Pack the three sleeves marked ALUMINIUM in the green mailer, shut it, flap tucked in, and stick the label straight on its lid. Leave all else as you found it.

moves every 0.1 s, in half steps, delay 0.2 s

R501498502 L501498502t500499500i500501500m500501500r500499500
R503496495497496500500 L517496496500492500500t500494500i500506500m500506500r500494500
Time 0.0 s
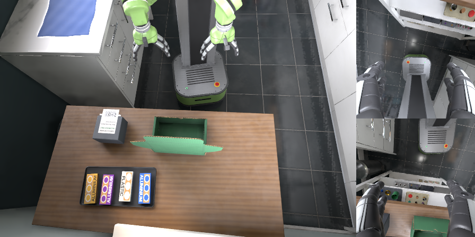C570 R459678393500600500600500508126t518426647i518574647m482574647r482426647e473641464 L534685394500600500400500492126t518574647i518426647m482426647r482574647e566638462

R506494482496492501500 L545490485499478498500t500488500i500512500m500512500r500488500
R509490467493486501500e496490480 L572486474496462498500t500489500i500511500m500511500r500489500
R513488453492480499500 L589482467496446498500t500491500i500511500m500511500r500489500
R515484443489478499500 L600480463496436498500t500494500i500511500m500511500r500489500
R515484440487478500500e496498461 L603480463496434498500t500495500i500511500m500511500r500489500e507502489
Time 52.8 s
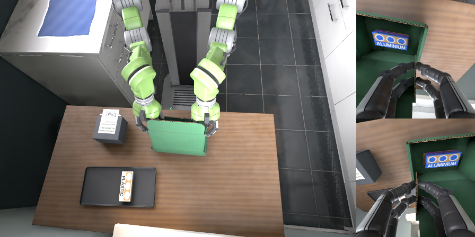C570 R462678307495593464598497479000t518496646i518509646m482508647r482495646e450659395 L511678302498593464600504503000t518506646i518493646m482493646r482506646e532660387

R502532530461498507500 L503532531460504502500
R500534528461494509500 L505532527459506501500
R499536527461492509500 L505534525460508499500
R499538524462492511500 L505534522461508497500
R497538521462490514500 L505536519459508495500r500479489
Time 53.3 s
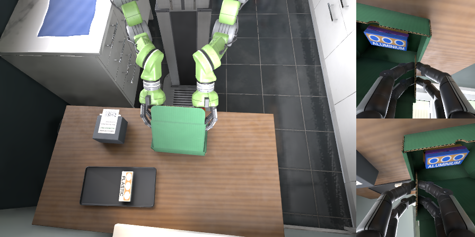C570 R463685314491575435598494480000t518496646i518509646m482508647r482495646e445674420 L511686310495575435600508501000t518506646i518493646m482493646r482506646e540675413

R497538518465490514500t500516492m500474485r500523487 L506534516462508495500
R499526511478494508500 L502520512476506497500
hold
L500502500
hold
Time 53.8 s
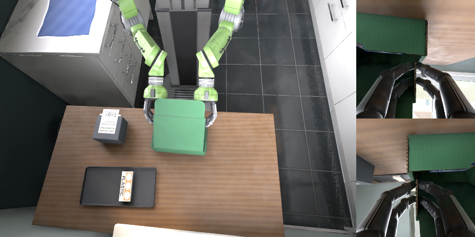C570 R462693319491552415599498488000t518496646i518509646m482507647r482494646e436677439 L512693314492553415600504493000t518506646i518493646m482493646r482506646e550677434

Rt500512494i500483492m500479489r500518491 Lt500487493i500517491m500517491r500484492
R501502502t500504498i500494498m500493497r500506497 L497498500t500496498i500506498m500506498r500494498
R503502500t500499500i500501500m500501500r500499500 L496498501t500501500i500499500m500499500r500501500
R503502500t500499500i500501500r500499500 Lt500501500i500499500r500501500
Rt500499500i500502500m500502500r500499500 Lt500501500i500498500m500498500r500501500
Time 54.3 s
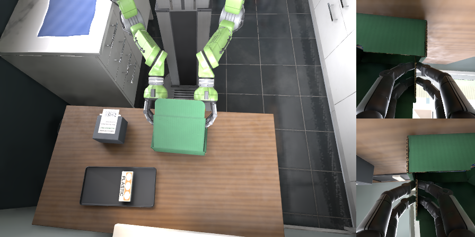C570 R462693319491552415599498488000t518495646i518509646m482508647r482494647e436677440 L512693313492552415600503493000t518506646i518493646m482493646r482507646e550677434

Rt500499500i500502500m500502500 Lt500501500i500498500m500497500r500501499
R498500501t500494499i500506500m500505500r500495499 L501500502t500505499i500495500m500494500r500504499
R497498503t500487499i500511500m500510500r500488499 L503500503t500512499i500489500m500489500r500511499
R497496505t500480499i500516501m500514500r500483500 L502496506t500519499i500484500m500484500r500517500
R500484518498498501500t500486500i500511501r500488501 L504484520t500519500i500482500m500482500r500518500
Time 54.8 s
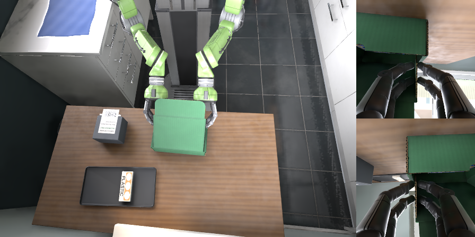C570 R463693319491552415599498488006t518490647i518512646m482511647r482490647e436677440 L512693313492552415600503493006t518511647i518489646m482489646r482511646e550677434

R504472536500498503500t500495500i500505500r500494500 L510472536500502497500t500517500i500481500m500481500r500518500
R507462549502494512500 L528464542507504489500t500515500i500481500m500481500r500517500
R511456553503488519500i500499500 L546460537515506480500t500515500i500481500m500481500r500518500
R514454551504484523500t500501500 L560462525521508475500t500516500i500481500m500481500r500518500
R516456544505480527500e485490504 L567466512524508472500t500513500i500486500m500485500r500515500e467482489
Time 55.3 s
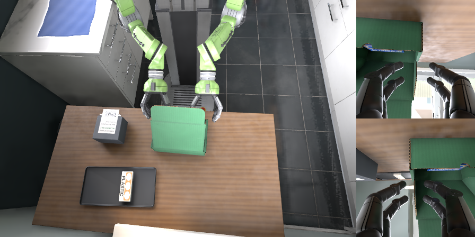C570 R463688325491552415600502491036t518474646i518526647m482524647r482475647e432676444 L515688320492554416600500491058t518538646i518464647m482464646r482536646e553675439

R516456541507478530500 L566470497525508471500r500509500
R517458538506480532500 L558478482524506469500
R519462531506480532500 L543492451524504469500m500499500
R521464519506478529500 L526504418523502468500
R522468508506478529500 L510510397522500471500
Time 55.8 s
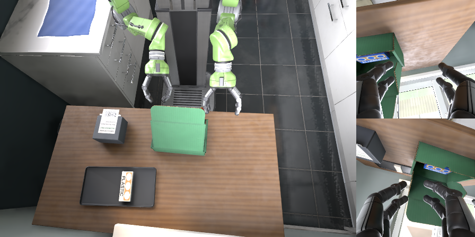C570 R467677338493553416596526508034t518475646i518525647m482525647r482475646e426672445 L531681322502570429596479481095t518555646i518445647m482444647r482555647e545671434

R522472498506480532500 L504514392523500475500
R524474491506480532500 L496512402528504487500
R525476487506480529500 L489508415531506503500
R527476485506478529500 L486502433531506516500
R527478485506478529500 L484500450531504521500
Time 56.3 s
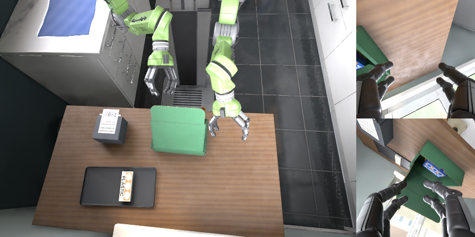C570 R473668339493556417582551528034t518475646i518525647m482525647r482475646e429671438 L535684298517582446589463472095t518555646i518445647m482444647r482556647e538668399

R525478487506480529500 L485500460529504525500
R524478485504480530500e526480475 L485500466528504527500e505478454
R523478484504478530500 L481500469528506527500
R524480485506478529500 L479500468530506527500
R524480485505478527500 L474500469529504528500
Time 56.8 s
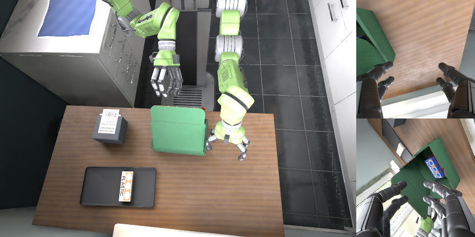C570 R479663335493558419559568544034t518475646i518525647m482525647r482475646e437668430 L530685285498595470592490461095t518555646i518445647m482444647r482556647e537657374

R523478484503478529500 L467502473528504527500
R521480485504480530500 L449504477526504525500
R522480486506480529500 L429504484522504523500
R522480486506480529500 L409506498513502515500
R518480487505480527500 L395508512506500508500
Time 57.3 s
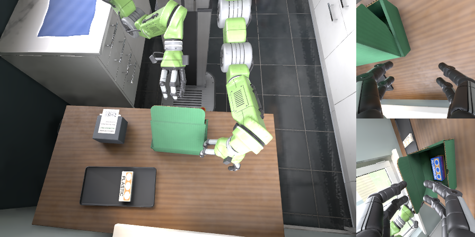C570 R485658330493560421528578556034t518475646i518525647m482525647r482475646e444664424 L521686277474597497588522459095t518555646i518445647m482444647r482556647e539644355

R510486494501486517500 L387508521
L392508523
L400510524
L411514525
L427514522
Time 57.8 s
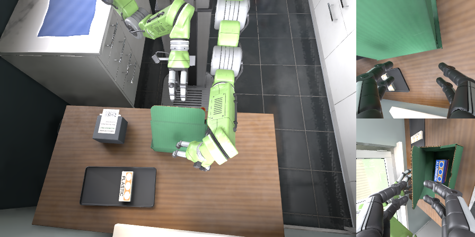C570 R490655327492562422506579561034t518475646i518525647m482525647r482475646e449661419 L494689279467594504586531460095t518555646i518445647m482444647r482556647e529643352

L444514521
L469506513
L491502508
L500498503
hold
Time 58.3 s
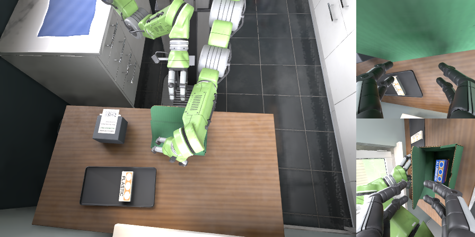C570 R489655327492561422506579561034t518475646i518525647m482525647r482475646e449661419 L477692284467594504586531460095t518555646i518445647m482444647r482556647e521645354

R500498500t500502501i500497500m500496500r500502501
R499494493504502499500t500504501i500495500m500494500r500504501
R501488486507504499500t500505500i500495500r500505500 L500498503500502500500
R503486482510504499500t500506500i500495500m500494500r500506500
R500488482507504499500t500506500i500495500m500494500r500506500 L500500503500504500500
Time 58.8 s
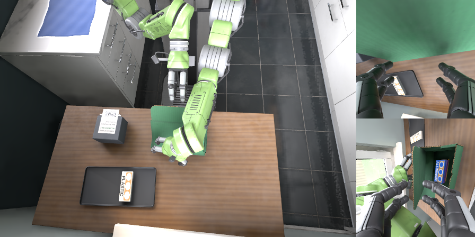C570 R489654326492563423507578563028t518477647i518522647m482521647r482478647e450660418 L477692284467594504586532460095t518555646i518445647m482444647r482556647e521646354

R499504483500502500500t500505500i500495500m500494500r500506500 L498500504
R499522483490500501500t500506500i500494500m500494500r500506500
R496532483483500501500t500506500i500494500m500494500r500506500
R496534483478500502500t500506500i500494500m500494500r500506500
R498530486481500503500t500506500i500494500m500494500r500506500 L500498503
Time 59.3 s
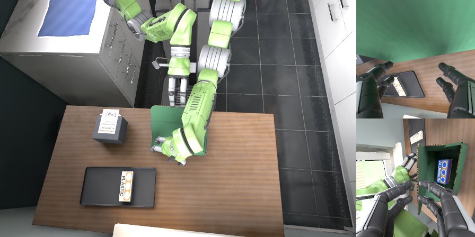C570 R489655320490563423508578562012t518486647i518514647m482512647r482486647e453659414 L476692285467594505585532458095t518555646i518445647m482444647r482556647e521645354

R499522490487500500500t500506500i500494500m500494500r500507500
R499512496493500501500t500501499i500494499m500499499r500503499
Rt500509495i500489494m500487493r500513493
R500502500t500518490i500479487m500476486r500525485
Rt500524486i500471481m500469480r500534478
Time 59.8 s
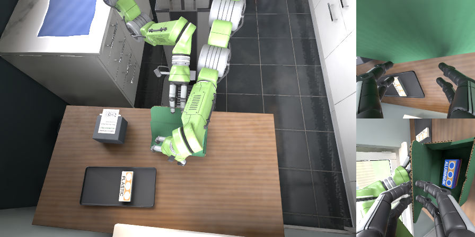C570 R489661317489553416507585552001t518490647i518507647m482507647r482490648e449665418 L476692285467594505585532458095t518555646i518445647m482444647r482556647e521645354

Ri500472483m500470482r500532480
R500500503t500522487
R502504512493500501500
R502512522486500502500m500471482r500532480
R503524531478500502500 L500502506
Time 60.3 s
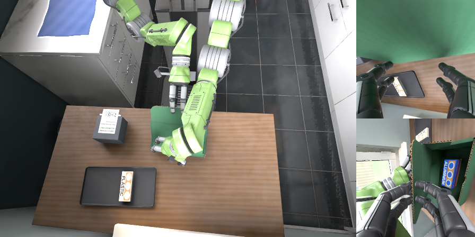C570 R489661317489553416507585552000t518493646i518506645m482505646r482492647e449665418 L476692285467594505585532458095t518555646i518445647m482444647r482556647e521645354

R504532539473500505500 L501506510
R505538540470500504500 L502510512
R505538537470500504500 L502510512
R504534530476500502500 L501510510
R504526520481498503500 L502510509
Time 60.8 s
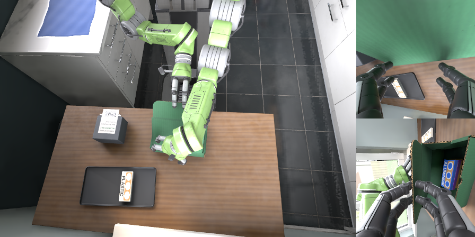C570 R490668325487533407504594533000t518493646i518506645m482505646r482492646e440670427 L476694286467594505585532458095t518555646i518445647m482444647r482556647e521647355

R502514509480498504500 L502508509500502500500
R501504502477500504500 L501506507
R499498498470500504500
R500498497464500504500
R500504500464500504500
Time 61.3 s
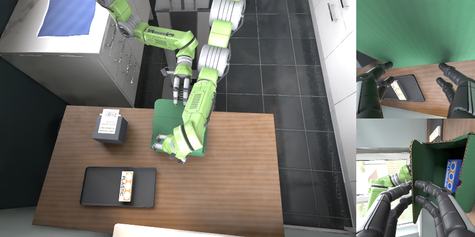C570 R490672328487514402502599514000t518492646i518506645m482506646r482492647e434673430 L476696287467594505585532458096t518556646i518444647m482444647r482556647e521648357

R501512504467500504500i500473484r500533478
R501518504467500504500 L501504504
R501522502467500504500 L501502504499500498500
R500524500468498506500
R500526497470498504500 L500502503500498500500i500502500
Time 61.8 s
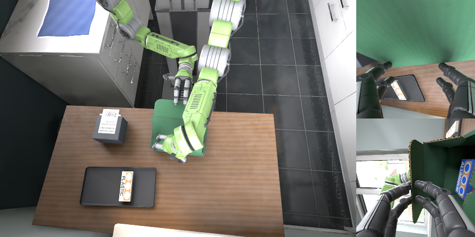C570 R490675328487485402498599485000t518492646i518506645m482505646r482492647e433676431 L476696287467594505585532458097t518556646i518443646m482444647r482556647e522648357

R498528494476500502500t500523487i500474485m500472483 L501502502
R498528491481500503500 L501500502502498499500t500500501i500502501
R498528488487500503500 L501500502i500502501
R498526486491500502500 L501500502
R496524483494500500500 L501500502500498500500t501499500i500502500
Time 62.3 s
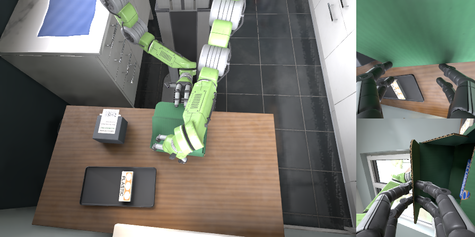C570 R490681328488464408495593464000t518492646i518505645m482505646r482493646e438679428 L477695287467594504586532460097t518557647i518444647m482444647r482556647e522648357

R496522480
R496520480 L501502504502498499500
R497516481i500473483m500469481r500530481 L501500504502498499500t501499500
R496514483
R497512484 Lt501498500
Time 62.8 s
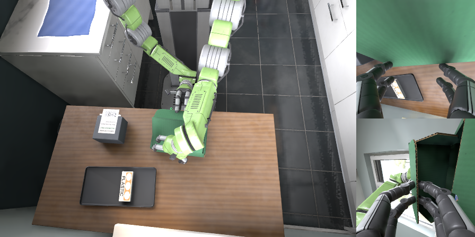C570 R490686324488460409495592460000t518494645i518507646m482507647r482494645e442680425 L477695287467594504586532461097t518557647i518444646m482444647r482556647e522648356

R497508490t501520490i500471482m500467479 L501502504502498499500
hold
Ri500470481r500529482 Lt502498500
hold
R497502497506500498500t500515492i500476486m500474485r500523487 Lt502498500
R497494500512502498500t500505498i500491496m500491496r500508497 Lt502497500i500501501
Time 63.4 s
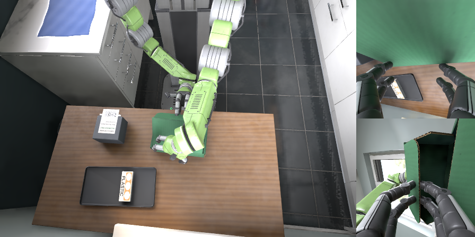C570 R490687322489459409495591460000t518495645i518508647m482508648r482494645e444680424 L477695287467594504586532461097t518557647i518444646m482444647r482556647e522648356

R498486504519502497500t500499500i500501500m500501500r500499500
R499486508527500495500
R499488511532500494500t500498500i500501500m500501500r500498500
R500488513536500496500t500498500i500501499m500502499r500497500 Lt500498500
R500486513537500495500t500494500i500506499m500506499r500494500 Li500502500
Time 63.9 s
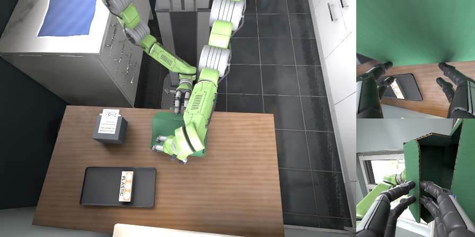C570 R490686323487473405497596473001t518493645i518510648m482510648r482493645e440679427 L477695287466594505586533462096t520556647i518444647m482444647r482556647e522648356

R502484512539500493500t500486501i500512499m500512499r500486501
R502482512540500495500t500478501i500515500m500515500r500479501 Lt500499500
R503480513540500495500t500476500i500514500m500514499r500476500 Lt499499500
R502480514537500495500t500488500r500480499 Li500502500
R503478516537500495500t500500501i500505500r500491500
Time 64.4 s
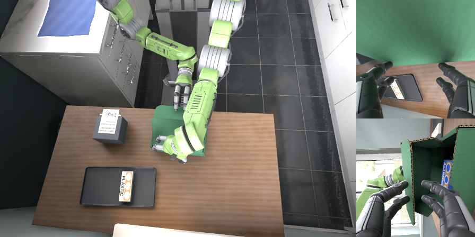C570 R490683326487507401501600507033t518473646i518523647m482523647r482475646e434676431 L477695287467594505587532462096t519555647i518444647m482444647r482556647e522648356

R503478516537500495500t500505501m500502500r500503501
R503484516537500495500t500504500r500508501 Lt500501500
R503492516537500495500
R503506510536500496500r500504500
R503518503530500496500
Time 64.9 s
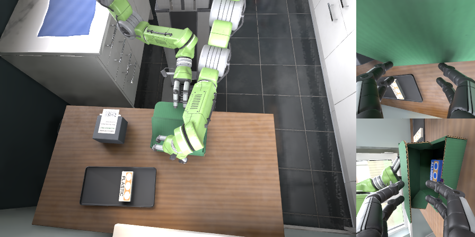C570 R490680330488540409505591540044t518470647i518529647m482529647r482468647e435672430 L477696287467594505587532462095t518555647i518445647m482444647r482556647e522648357

R499528496523500496500t500501500
R498532491517500499500r500501500
R497530484511500501500 Li500501500
R498526478507500499500r500502500
R496520477506500498500
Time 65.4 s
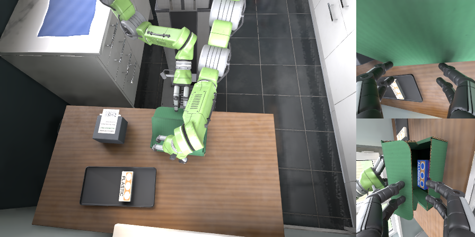C570 R490686329490560420507580559043t518470647i518529647m482530647r482469647e440670427 L477696287467594505587532462095t518556647i518445647m482444647r482556647e522648357

R496518480504500499500 L500500503498502501500
R497522487506500500500 L498502504497504500500i500500501
R499528496 L500504506497508500500
R500538506504500499500r500499500 L496506508497510497500
R502546514502500499500 L496508511495512494500
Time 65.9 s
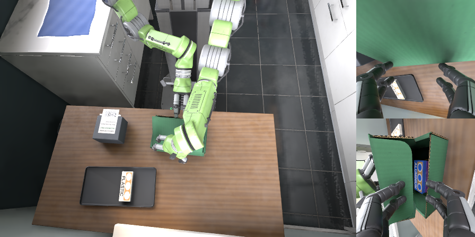C570 R490692325490563423508577563042t518471646i518529647m482530647r482471647e442671425 L477696287467594504586532460095t518556647i518445647m482444647r482556647e522649357

R503546516t500498501 L497510513494514490500
R504544520 L497512513494514490500i500500499
R503526526t501496501 L496512511495512488500
R501508533500498500500 L496514511497510487500i500501500
R489484530502490499500 L498514510497508487500
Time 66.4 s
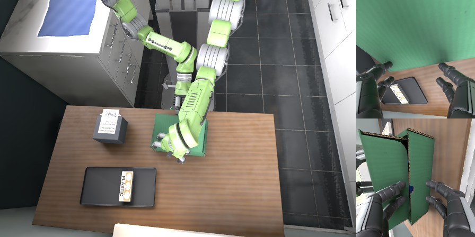C570 R490703329490564424508577564041t518473646i518529647m482530647r482470647e440673427 L476697289473596504583526450097t518556647i518443646m482444647r482556647e520649358

R475470521504482499500 L496514508495506488500
R466470500506478500500t499500500 L497512505495504488500i500503501
R463476481504478499500t499501500 L500510506497502490500
R470492468503484500500 L500508506496502493500i500503501
R480508464503490500500
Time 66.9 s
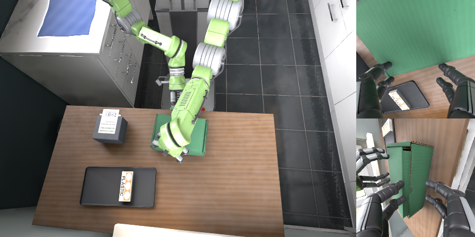C570 R485699332500567426500574567044t519469647i518529647m482530647r482470647e434671434 L476699290481598503582517446097t518556647i518443646m482444647r482556647e517648358

R491522476504496502500 L503506503499500498500i500503502
R497530490503498500500 L501504502
R500528500503500500500
R500520503 L500502503497500500500i500504501
R500512503
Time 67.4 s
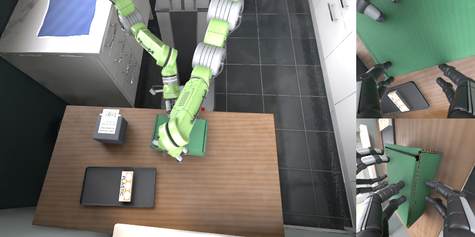C570 R482703326505569428495572569043t518470647i518529647m482530647r482470647e436671435 L476700290482598503582516446097t518556647i518443647m482444647r482556647e517648358

Rt500501499r500501500 Li500503500
Li500503500
Rt500502499 L501500502500500500500
R501498502t501500500i500503500m500502500r500499500 L501494502
R501480507 L501474502
R499458514m500502500 L508450504i500499499
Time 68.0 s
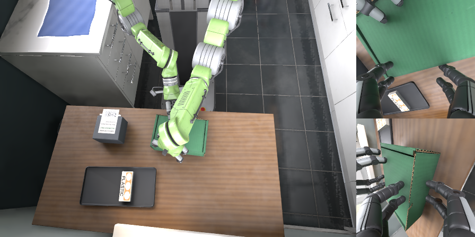C570 R482705326505569428495572569044t518469646i518529647m482530647r482469647e436672435 L476700290482598502582516446095t518556647i518445647m482444647r482556647e517648359

R485444526t500499500i500501500r500499500 L537446513497500500500i500498499
R466444537500502500500 L569458523496500498500
R445452546500504500500e488492520 L592474532496500495500i500498500e545508538
R432462549500506500500e491504523 L602486534496502495500i500499500e547508544
R423470552500506500500 L606494533496502495500e549512545
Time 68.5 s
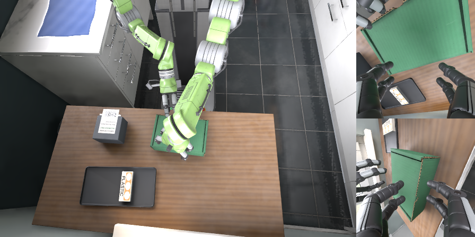C570 R478695331505570428496572569048t519468646i518532647m482531647r482468647e433669439 L483690292483598500583515445095t518556647i518445646m482444647r482556647e521648362

R420472551500506500500e487486547 L607496531496500495500e546512545
R420470551501506502500e502484574 L605494532496500495500
R423472549501504502500e519486573 L606496533496500495500
R432474544500504500500e530480564 L606492533496500495500
R447480534500504500500e533486548 L606496533496500495500
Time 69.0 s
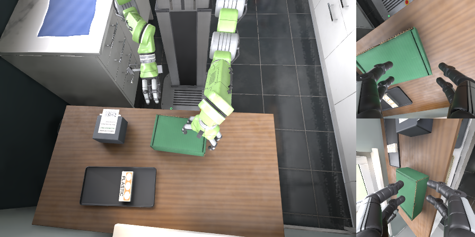C570 R458686344502570429499571570048t519468646i518532647m482532647r482468647e430668456 L510688300485599495583509444096t518556647i518444647m482444647r482556647e533651375

R471488519 L605494532496500495500
R490496506501502502500 L605496532496500495500
R498500501 L605496532495500494500
L605496532495500494500
L606494533496500495500
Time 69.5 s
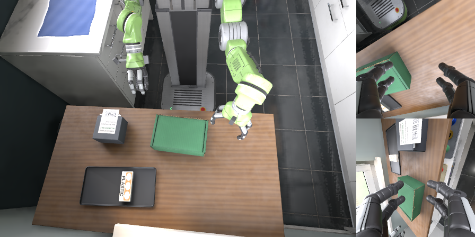C570 R447682351500571429500571571048t519468646i518532647m482532647r482468647e437665467 L538686308488599490583504444096t518556647i518444647m482444647r482556647e542652386

L606494533496500495500
L606494533495500494500
L606494533495500494500
L605494532495500497500
L602496532496500495500
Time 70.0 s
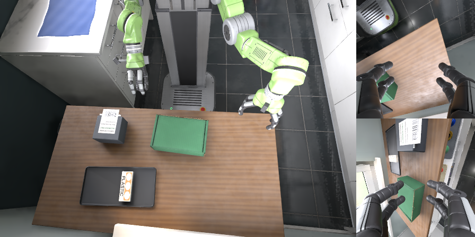C570 R447682351500571429500571571048t519468646i518532647m482532647r482468647e436665466 L565685317492599485583499444096t518556647i518444647m482444647r482556647e548652393

L595494530496500495500
L583494527496498495500
L550496516
L516498507
hold
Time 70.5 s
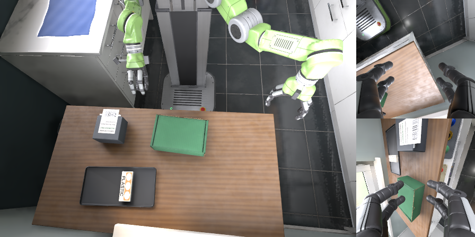C570 R447682351500571429500571571048t519468646i518532647m482532647r482468647e436665466 L591683324494598480583494444096t518556647i518444647m482444647r482556647e555651395

hold
hold
L498500501
R498500501
R497500500
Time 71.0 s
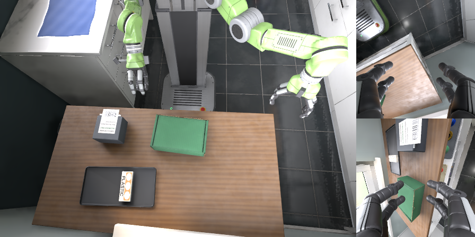C570 R447682351499571429500571571048t519468646i518532647m482532647r482468647e436665466 L593683325495598480583493445096t518556647i518444647m482444647r482556647e555651395

L499500498
hold
L498500501
hold
B501496499
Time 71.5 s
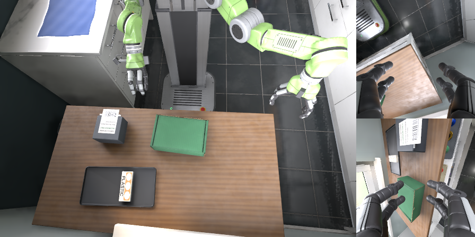C570 R447682351499571429500571571048t519468646i518532647m482532647r482468647e437665466 L593683324495598480583493445096t518556647i518444647m482444647r482556647e555651395

B502485495
B504470489
B506456484
R483504501 B507449482
B507449482
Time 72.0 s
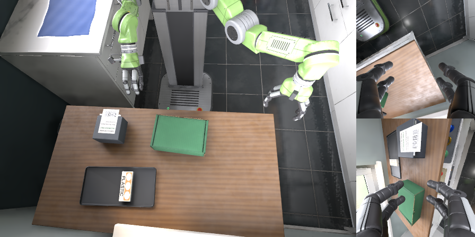C570 R439682351497571429501571571048t519468646i518532647m482532647r482468647e431665467 L584684322494598480582494443096t518556647i518444647m482444647r482556647e548651394

B506457484
B504470489
B502486495
hold
hold
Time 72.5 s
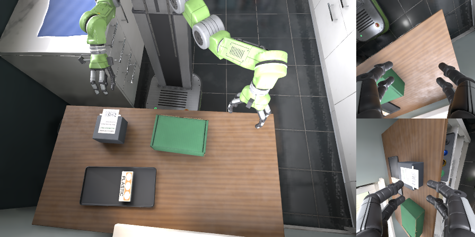C570 R408683354495571430506570571048t519468646i518532647m482532647r482468647e409665470 L551682317495598481579492439096t518556647i518444647m482444647r482556647e522651390

hold
hold
hold
hold
hold
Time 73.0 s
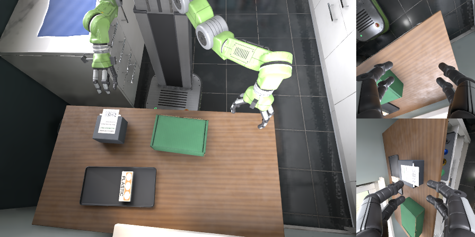C570 R411682354494571430506571571048t519468646i518532647m482532647r482468647e409665470 L555683317493598481579493439096t518556647i518444647m482444647r482556647e522651390

hold
hold
R501520486t500505500i500495500m500495500r500505500
R498544473500502500500
R496560461t500505500i500495500m500495500r500505500
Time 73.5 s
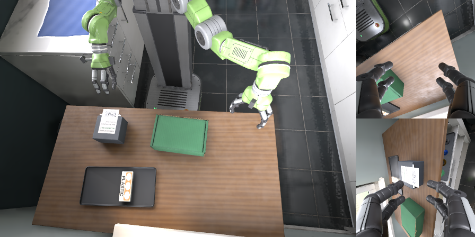C570 R410683354494571430506571571048t519468646i518532647m482531647r482468647e408665470 L554683317493598481579493439096t518556647i518444647m482444647r482556647e521651390

R497564456500502500500t500502500i500498500m500499500r500502500
R498554454t500506499i500491498m500491498r500509498
R497538456498502501500t500502500i500498500m500498500r500502500
R495522460t500505499i500493498m500493498r500507498
R496512464t500499501i500501501m500502501r500498501
